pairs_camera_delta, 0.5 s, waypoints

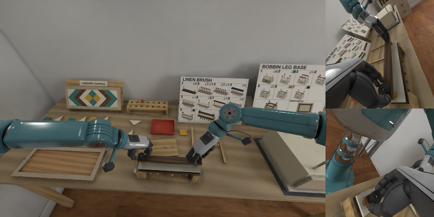R 148 202 524, 0 74 67, -90 29 -32, 31, tips 15 23 124, 22 70 125, 4 69 125. L -88 194 531, -1 74 68, -89 30 -35, 31, tips 15 -24 124, 21 -70 126, 4 -69 125. Base. Camera 1427, 0 -74 -67

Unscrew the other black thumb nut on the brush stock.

R: position x=+0 y=+1 z=+0 rotation rx=+0.4 ry=+27.9 rz=+25.3 grip=+1 thumb thumb_x=+0 thumb_y=+1 thumb_z=+0 index index_x=+0 index_y=+0 index_z=+1 middle middle_x=+0 middle_y=+1 middle_z=+0 | L: position x=+0 y=-1 z=+1 rotation rx=-0.4 ry=+27.6 rz=+24.9 grip=+1 thumb thumb_x=-1 thumb_y=+0 thumb_z=+0 index index_x=+0 index_y=+0 index_z=+0 middle middle_x=+0 middle_y=-1 middle_z=+1 | base forward=+0 left=+0 turn_left=+0.0
